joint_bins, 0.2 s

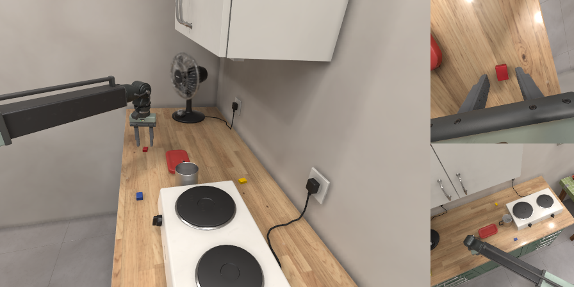R joints -84 363 0 -90 -42, 139 881 40, 0 1 -100, -81 -59 -1, 49. Torso joints 706. Camera 882 138 610, -40 79 -48, 87 49 8

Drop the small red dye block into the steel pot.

128 128 128 128 128 115 129
